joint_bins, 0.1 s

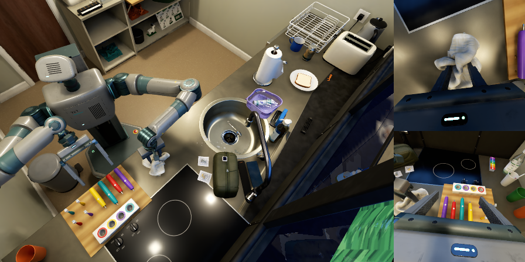R joints 113 29 -71 131 -103 100 -92, 538 -54 1123, 73 15 -67, 21 -98 0, 128. L joints 111 44 -98 115 107 -90 76, 526 207 935, 0 0 -100, 9 -100 0, 50. Torso joints 556. Base. Camera 996 142 2065, -39 27 -88, 51 86 4

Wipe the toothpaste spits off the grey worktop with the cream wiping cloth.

128 128 128 128 128 128 128 255 128 128 128 128 128 128 128 119 128 128 128 128
